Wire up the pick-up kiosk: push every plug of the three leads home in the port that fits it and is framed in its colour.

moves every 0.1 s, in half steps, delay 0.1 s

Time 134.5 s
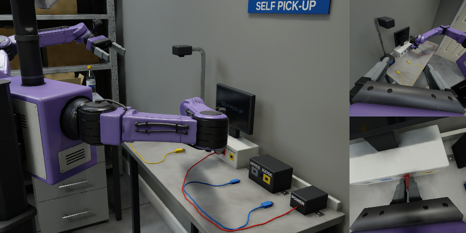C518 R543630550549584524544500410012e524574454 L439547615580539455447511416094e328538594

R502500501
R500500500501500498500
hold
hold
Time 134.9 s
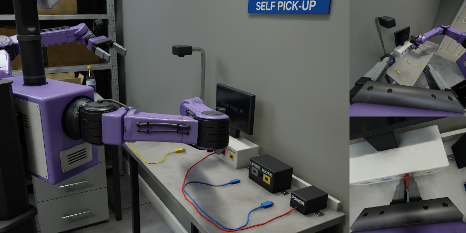C518 R543630550550583525544500410012e524574454 L440548616580539455447511416094e328538594

hold
R501500503500500500514
hold
hold
hold
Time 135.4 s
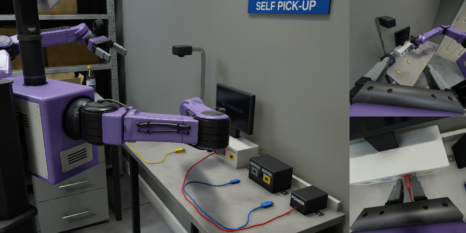C518 R543630550550583525544500410026e524574454 L440548616580539455447511416094e328538594

R498498499501500498524
R497492498
R493486496
R488472493
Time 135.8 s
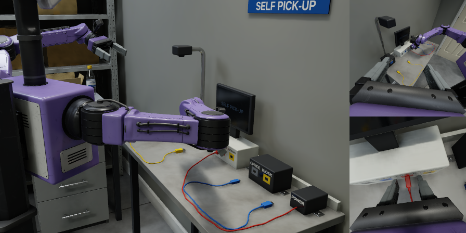C518 R543630550550583525544500410050e524574453 L440548616580539455447511416094e328538594

R481460493
R469452500
R459452512
R445462539
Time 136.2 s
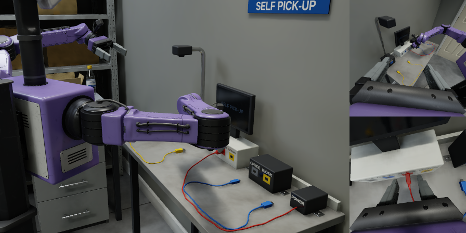C518 R540624549550583525544501410050e524572453 L440548616580539455447511416094e328538594

R431476565500502500500e504496580
R413490594
R400498614500504500500
R390500627e473490660
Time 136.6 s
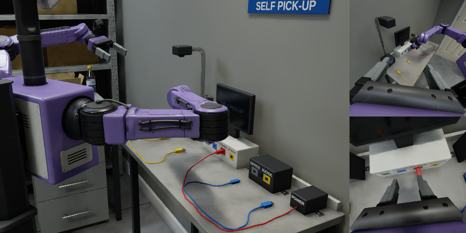C518 R531620557550583525543501410050e524571463 L440548616580539455447511416094e328538594

R385500631501504498500e457492667
R384498632501504498500e441494661 Le500500500
R384502632501504498500e427494655
R385510631501504498500e410504651
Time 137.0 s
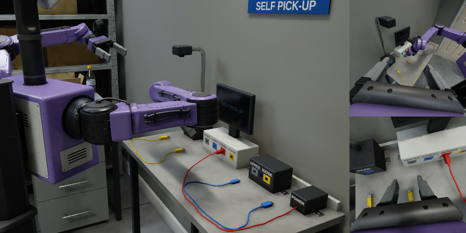C518 R512620581552583523541500409050e516569495 L440548616580539455447511416094e328538594

R390514627e400506636
R400522614501504498500e399514616
R417526594e407520595
R440526569503502499500
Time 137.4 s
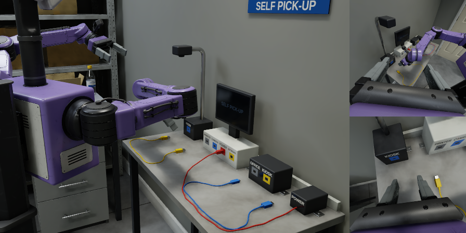C518 R495623601553582521539499408050e501571515 L440548617580539455447510416094e328539594

R463526543
R482522522503500499500
R495516508
hold
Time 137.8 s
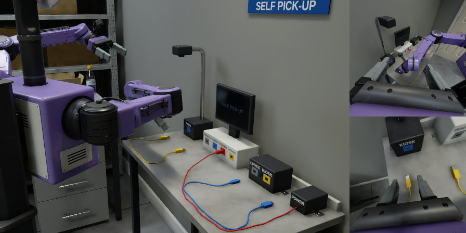C518 R488627608553582522538500407050e494573521 L440548616580539455447511416094e328538594

hold
hold
hold
R500506500500500500480
R501514498500498500500
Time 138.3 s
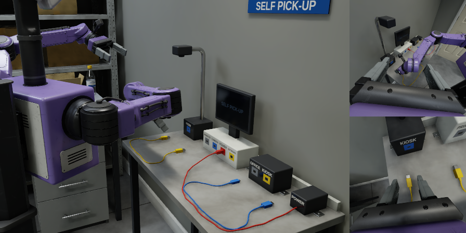C518 R488627608553582522538500407050e494573520 L440548616580539455447511416094e328538594

R501528498
R501538498500496500500
R501548498e502526497
R501550498e498526499
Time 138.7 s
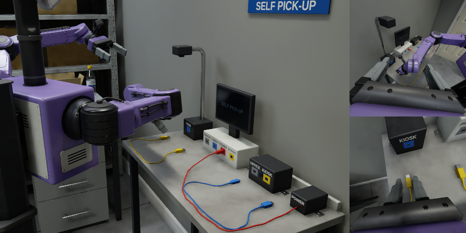C518 R488631608553582522539500408030e495574520 L440548616580539455447511416094e328538594

R501542498500498500500e499528497
R500528500e498516499
R500518500
R500508500500500500470
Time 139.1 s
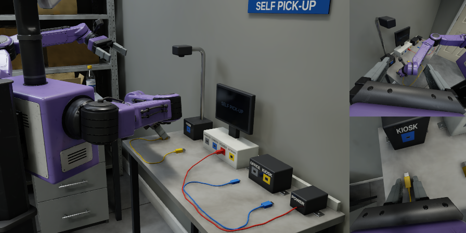C518 R488638608553582523540500408030e494579520 L440548616580539455447511416094e328538594

hold
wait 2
R500498500
R500492500
R500484500
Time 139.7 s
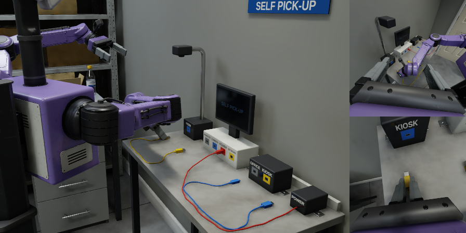C518 R489639608553582523540500408015e494579520 L440548616580539455447511416094e328539594

R501466498
R503450495
R511436483e525468483
R521434466e538470470
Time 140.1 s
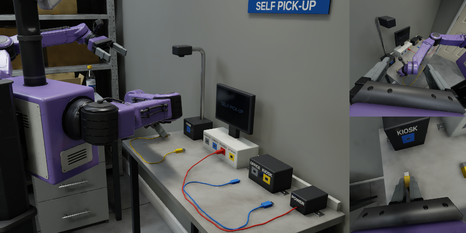C518 R489635608553582523540500408015e495576520 L440548616580539455447511416094e328539594

R540444440500498500500e565474446
R560458415e581476423
R578476386e594480396
R591490366e599490373
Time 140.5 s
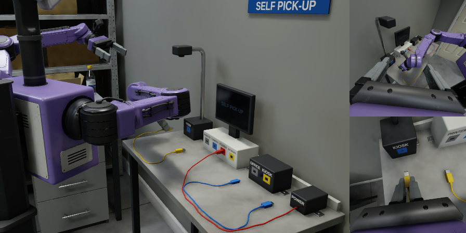C518 R495625598553582524541501409015e507571509 L440548617580539455447511416094e328538594

R599498354499498502500e593494353
R602500349e581500341
R604502346497498501500e567504329
R604500346e550506319
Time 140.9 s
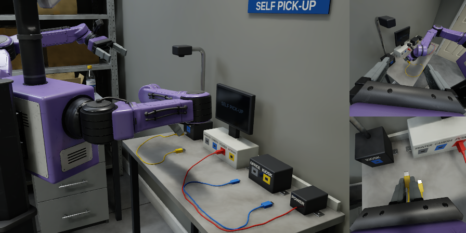C518 R508624579552582525542501409015e518570491 L440548616580539455447510416094e328538594

R604502346498498499500e532506314
R603504347e512508312
R598512356e497508321
R591520366e478510335
